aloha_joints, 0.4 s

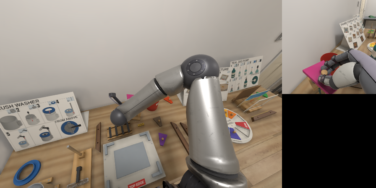R joints 130 18 45 124 62 88 23, 509 -83 269, 78 11 -62, 15 -99 1, 8, tips 13 28 105, 20 48 106, 6 50 105, -8 32 50. Torso joints 803. Base. Camera 128 -26 698, 67 -21 -71, -30 -95 0
[2.267, 0.312, 0.793, 2.164, 1.074, 1.540, 0.398, 0.10, 0.013, 0.028, 0.105, 0.020, 0.048, 0.106, 0.006, 0.050, 0.105, -0.008, 0.032, 0.050, 0.803, 0.000, 0.000, 0.000]

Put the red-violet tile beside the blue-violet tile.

[2.290, 0.363, 0.759, 2.122, 1.097, 1.531, 0.350, 0.00, 0.013, 0.036, 0.103, 0.019, 0.043, 0.104, 0.005, 0.046, 0.104, -0.008, 0.032, 0.050, 0.803, 0.000, 0.000, 0.000]
